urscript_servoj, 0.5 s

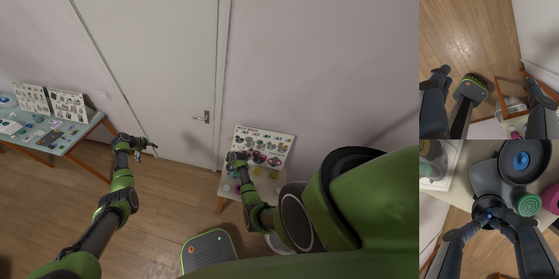R joints 15 4 76 17 -43 154, 529 -320 879, -1 1 -100, -100 -3 1, 3, tips 0 -9 145, 12 13 147, -12 8 146. L joints 6 35 55 38 -71 110, 717 222 1031, 5 0 -100, 55 -84 3, 126, tips 0 75 145, 12 -74 147, -12 -74 147. Torso joints 833. Base. Camera 106 -23 1833, 59 -19 -79, -30 -95 0
servoj([0.2699, 0.0666, 1.3201, 0.3010, -0.7450, 2.6894]) # right
rq_move(249) # right
set_thumb([0.000, -0.009, 0.145]) # right
set_index([0.012, 0.013, 0.147]) # right
set_middle([-0.012, 0.008, 0.146]) # right
servoj([0.1028, 0.6086, 0.9669, 0.6564, -1.2371, 1.9193]) # left
rq_move(0) # left
set_thumb([0.000, 0.075, 0.145]) # left
set_index([0.012, -0.074, 0.147]) # left
set_middle([-0.012, -0.074, 0.147]) # left
set_torso([0.833])
set_base([0.000, 0.000, 0.0000])

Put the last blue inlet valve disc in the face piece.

servoj([0.2762, 0.0529, 1.3883, 0.2923, -0.7988, 2.7030]) # right
rq_move(235) # right
set_thumb([0.000, -0.015, 0.146]) # right
set_index([0.012, 0.012, 0.147]) # right
set_middle([-0.012, 0.013, 0.146]) # right
servoj([0.1030, 0.6071, 0.9707, 0.6561, -1.2387, 1.9203]) # left
set_base([0.000, 0.000, 0.0005])
